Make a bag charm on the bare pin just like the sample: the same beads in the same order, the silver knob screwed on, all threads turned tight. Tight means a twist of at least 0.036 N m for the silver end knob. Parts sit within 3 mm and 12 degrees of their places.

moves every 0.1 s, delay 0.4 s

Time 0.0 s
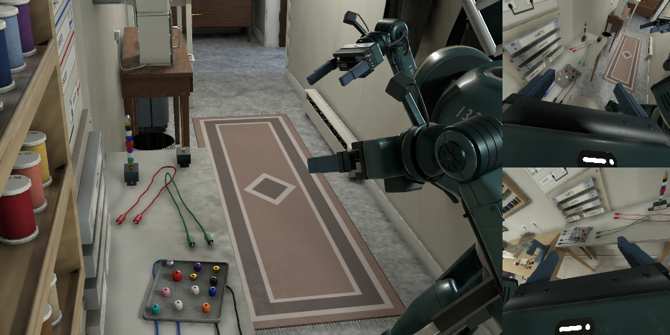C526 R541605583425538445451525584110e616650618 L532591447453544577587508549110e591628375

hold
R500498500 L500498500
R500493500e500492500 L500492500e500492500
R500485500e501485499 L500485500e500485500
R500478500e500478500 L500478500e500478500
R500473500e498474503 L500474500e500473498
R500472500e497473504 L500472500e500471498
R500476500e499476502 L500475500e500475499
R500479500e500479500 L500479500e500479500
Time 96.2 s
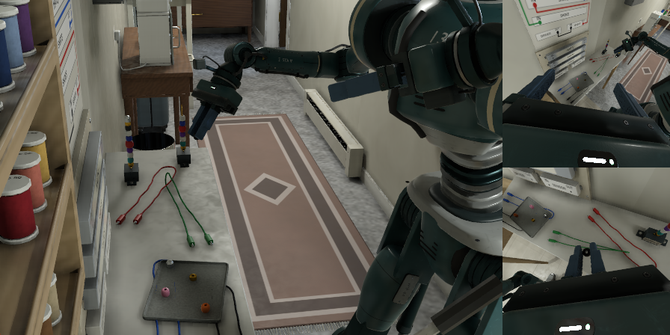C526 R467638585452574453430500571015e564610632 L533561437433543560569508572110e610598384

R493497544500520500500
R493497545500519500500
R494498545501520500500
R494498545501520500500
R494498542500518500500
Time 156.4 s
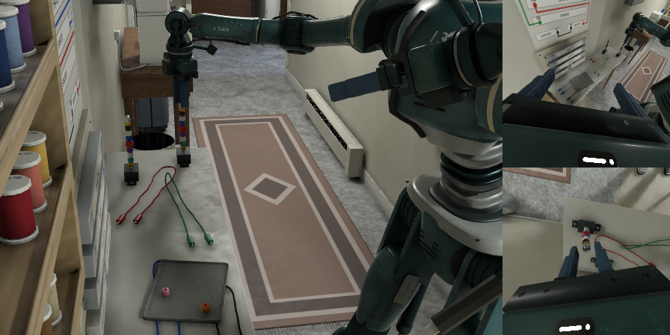C526 R455640640500600500553500415030e529590629 L533561437433544560569508572110e610598384

R513468493500501500515
R528472484
R538481478500500500500
R538487475e536417518
R531493477499500499500e522425504
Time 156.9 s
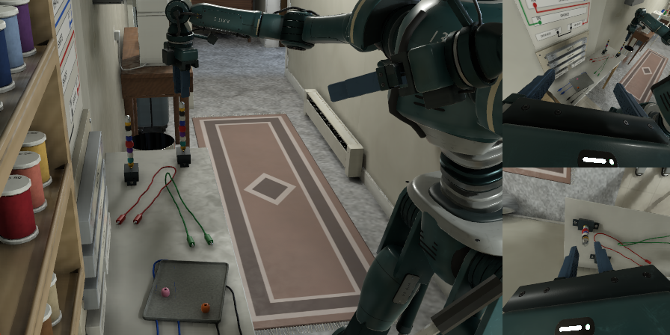C526 R456631639500600500553500415030e529588630 L533561437433544560569508572110e610598384

R522496486
R513499493
hold
hold
hold
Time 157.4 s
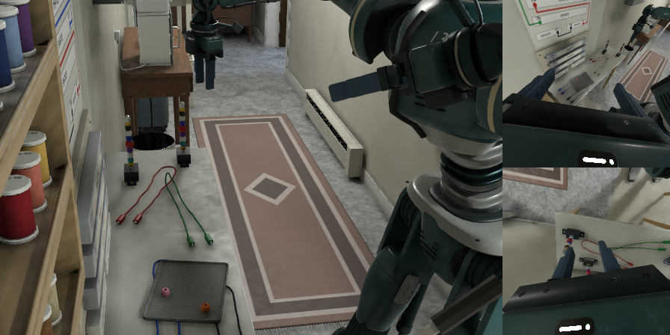C526 R471623630499600501552502415045e545558639 L533561437433543560569508572110e610598384

hold
R500500500
hold
hold
hold
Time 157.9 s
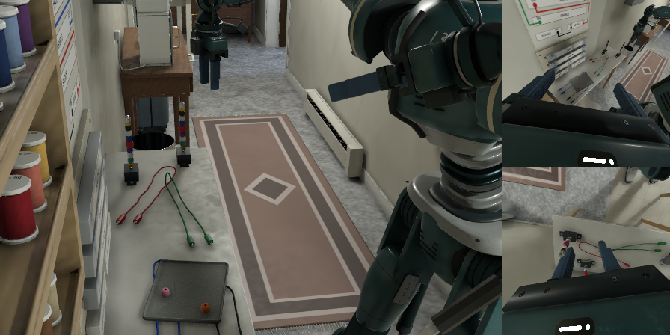C526 R474623628499600500552500415045e547553638 L533561437433544560569508572110e610598384

hold
hold
hold
hold
hold
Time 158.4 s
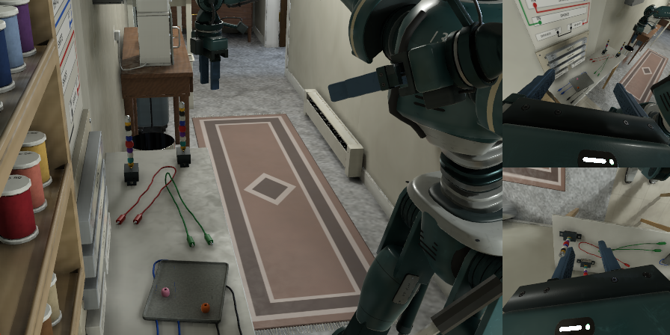C526 R474623628500600500552500415045e547553638 L533561437433544560569508572110e610598384

done
